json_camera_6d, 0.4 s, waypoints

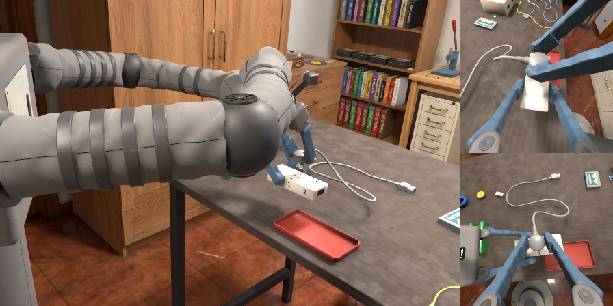R 164 -2 1018, 38 61 70, 69 31 -65, 34. L 138 48 1061, 48 85 -21, -72 25 -64, 54. Camera 558, 4 -92 -40
{"right": {"position": [0.164, -0.002, 1.018], "rotation": [0.613, -0.731, 0.299, 0.691, 0.313, -0.652], "gripper": 0.034}, "left": {"position": [0.138, 0.048, 1.061], "rotation": [0.497, -0.461, -0.735, -0.723, 0.250, -0.645], "gripper": 0.054}}

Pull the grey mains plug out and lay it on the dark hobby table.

{"right": {"position": [0.164, -0.004, 1.016], "rotation": [0.613, -0.731, 0.300, 0.691, 0.313, -0.652], "gripper": 0.000}, "left": {"position": [0.138, 0.049, 1.060], "rotation": [0.499, -0.456, -0.737, -0.722, 0.250, -0.645], "gripper": 0.044}}
